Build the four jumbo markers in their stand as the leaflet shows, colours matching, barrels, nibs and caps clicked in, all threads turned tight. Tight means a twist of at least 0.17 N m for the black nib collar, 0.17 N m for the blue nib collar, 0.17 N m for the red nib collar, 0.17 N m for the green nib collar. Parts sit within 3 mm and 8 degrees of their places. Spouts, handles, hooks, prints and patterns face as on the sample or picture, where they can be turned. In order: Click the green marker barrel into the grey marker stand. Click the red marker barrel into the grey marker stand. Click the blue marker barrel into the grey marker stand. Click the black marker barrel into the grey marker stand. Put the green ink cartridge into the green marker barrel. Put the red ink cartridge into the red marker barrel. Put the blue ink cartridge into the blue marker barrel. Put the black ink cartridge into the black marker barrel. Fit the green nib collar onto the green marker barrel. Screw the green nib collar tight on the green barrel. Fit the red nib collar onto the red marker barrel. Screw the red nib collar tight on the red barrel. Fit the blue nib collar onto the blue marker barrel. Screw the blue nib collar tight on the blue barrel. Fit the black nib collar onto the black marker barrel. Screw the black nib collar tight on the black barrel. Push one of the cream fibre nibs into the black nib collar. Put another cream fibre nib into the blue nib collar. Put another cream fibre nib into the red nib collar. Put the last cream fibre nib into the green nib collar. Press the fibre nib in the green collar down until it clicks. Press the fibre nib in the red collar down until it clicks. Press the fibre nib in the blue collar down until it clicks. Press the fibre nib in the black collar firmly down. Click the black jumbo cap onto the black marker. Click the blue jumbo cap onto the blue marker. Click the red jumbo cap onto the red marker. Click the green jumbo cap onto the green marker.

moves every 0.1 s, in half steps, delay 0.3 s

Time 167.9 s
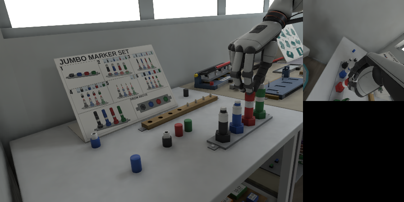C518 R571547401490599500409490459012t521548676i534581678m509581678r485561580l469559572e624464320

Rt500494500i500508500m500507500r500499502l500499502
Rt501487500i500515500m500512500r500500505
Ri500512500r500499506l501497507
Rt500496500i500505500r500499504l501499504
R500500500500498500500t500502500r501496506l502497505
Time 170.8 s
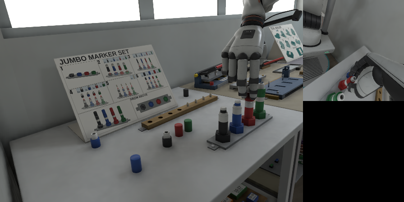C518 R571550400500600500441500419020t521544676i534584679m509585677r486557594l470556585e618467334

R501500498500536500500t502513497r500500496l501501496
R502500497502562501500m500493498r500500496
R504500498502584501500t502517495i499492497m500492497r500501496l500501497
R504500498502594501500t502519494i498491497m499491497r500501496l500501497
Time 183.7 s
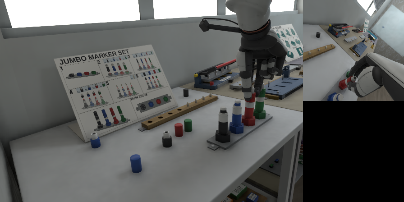C518 R571551400499600501577500564017t522548676i534585678m509587678r486561580l469559572e625463309

R500502503496608499500
R502502501497608500500
R502502501497608500500
R502502501497608500500
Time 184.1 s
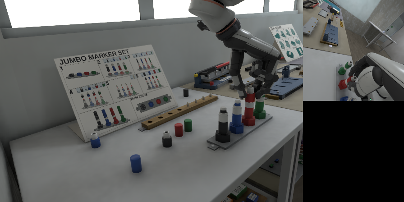C518 R571551400500600501600500496017t522548676i534585678m509587678r486561580l469559572e611465322

R502502501497610500500
R503502500499606502500
R503502500498600503500
R503502500499590504500
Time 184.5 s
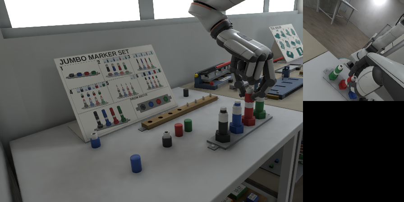C518 R571551401501600501557500418017t522548676i534585678m509587678r486561580l469559572e604472340

R503502500500580503500
R504500498500566503500
R503500500500540503500
hold
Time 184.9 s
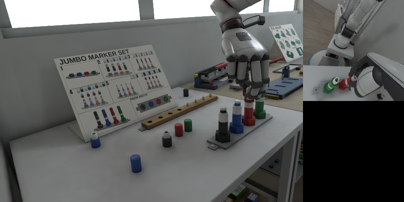C518 R571551401501600500497500400017t522548676i534585678m509587678r486561580l469559572e609472342

R501500498500502503500t501517495
hold
Rt501515495i498492497m500492497
Rt501506498i499497499m500497499
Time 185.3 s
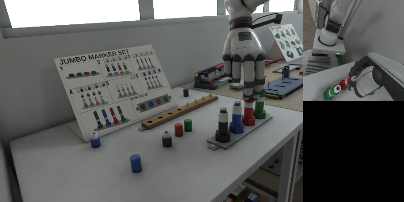C518 R571551401501600500473500404017t522548676i534585678m509587678r486561580l469559572e613470340

Rt501500500i500501500m500501500
Rt500499500i500501500
Rt500499500i500502500m500502500
Rt500498500i500502500m500502500
Rt500497500i500503500m500503500
Ri500503500m500503500
Rt500499500i500503500m500501500r500499502l500499502
R503498500500488500500r500500505
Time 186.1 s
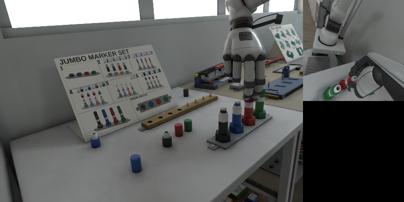C518 R571551401500600500473500404023t522544676i534588678m509590678r486561580l469559572e613470340

R501496498500470500500t499499500r500498505l501497507
R500494497500446500500r500497509l501498505
R498492499500426500500
R498492499500414500500r500499506l501500502
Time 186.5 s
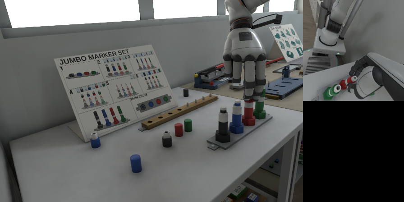C518 R571551401500600500479500402027t522543676i534591678m509591678r486560583l469558575e612470341

R498496499501408498500l501500502
R498498499500404497500r500500502l500500502
R500498497500398497500l500500502
R501498496501392498500r500500501l500500503
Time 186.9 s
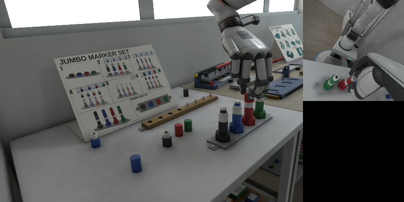C518 R571550401498600500536501407028t521542676i534591678m509591678r486557592l470556580e606472341

R501498496502392497500
R501498496502392497500l501500502
R501498496501392498500
R502496497500392500500
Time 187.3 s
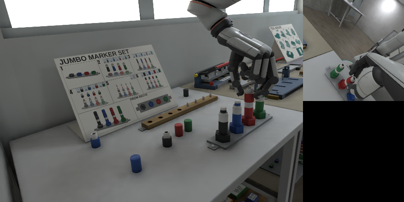C518 R571550400499600500592501461028t521542676i534591678m509591678r486557594l469556583e606468330

R502496497502394501500
R502496497502392501500
R502496497502394501500
R502498497503398502500
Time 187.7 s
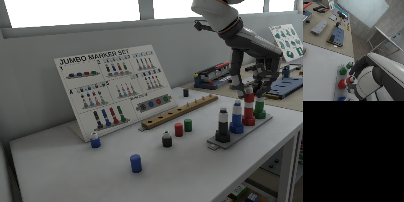C518 R571550400500600499592500540028t521542676i534591678m509591678r486557594l470556584e620463313

R502498497503408502500
R502496497502420504500
R504498498502428504500
R503498500502440504500
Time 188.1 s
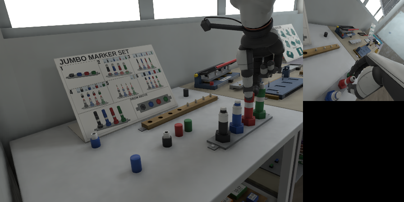C518 R571550400501600499544501590028t521542676i534591678m509591678r486557594l470556584e634463300

R503496500502450504500
R502496501503456502500
R504498501502456501500
R504498501500458503500
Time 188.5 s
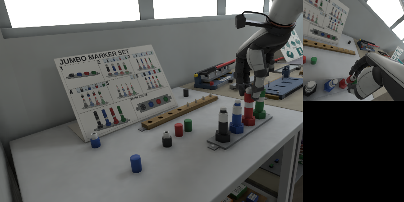C518 R571550399501600499490501599028t521542676i534591678m509591678r486557594l470556584e642466288

R502498501500458503500
R502498501500458503500
R502498501500458503500
R502500501499458502500
